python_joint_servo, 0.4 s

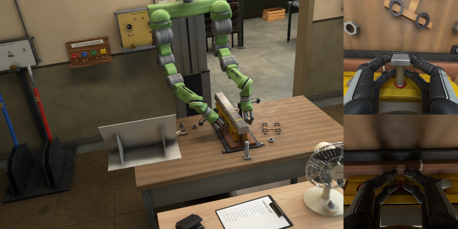R joints -13 0 39 55 69 -102 -136, 512 55 61, 0 61 -79, -100 0 0, 13, tips 18 -14 146, 18 14 147, -18 14 147, -18 -15 147. L joints -1 -14 74 33 37 -115 -141, 512 200 69, -1 2 -100, 100 1 -1, 29, tips 18 22 145, 18 -23 146, -18 -15 144, -18 14 143. Torso joints 768. Base. Camera 2115 -412 1099, -87 9 -48, 16 98 -12
right.servo_j([-0.225, 0.000, 0.674, 0.960, 1.200, -1.786, -2.373])
right.gripper.move(0.013)
right.move_thumb(0.018, -0.014, 0.146)
right.move_index(0.018, 0.014, 0.147)
right.move_middle(-0.018, 0.014, 0.147)
right.move_ring(-0.018, -0.015, 0.147)
left.servo_j([-0.009, -0.238, 1.289, 0.583, 0.642, -2.007, -2.459])
left.gripper.move(0.029)
left.move_thumb(0.018, 0.022, 0.145)
left.move_index(0.018, -0.023, 0.146)
left.move_middle(-0.018, -0.015, 0.144)
left.move_ring(-0.018, 0.014, 0.143)
torso.move(0.768)
base.move(0.000, 0.000, 0.000)

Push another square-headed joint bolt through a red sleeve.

right.servo_j([-0.225, -0.001, 0.675, 0.961, 1.200, -1.785, -2.373])
right.move_index(0.018, 0.015, 0.147)
right.move_middle(-0.018, 0.014, 0.146)
left.servo_j([0.004, -0.242, 1.290, 0.579, 0.705, -1.994, -2.474])
left.gripper.move(0.014)
left.move_thumb(0.018, -0.013, 0.126)
left.move_index(0.019, 0.025, 0.113)
left.move_middle(-0.017, 0.020, 0.124)
left.move_ring(-0.017, -0.020, 0.124)
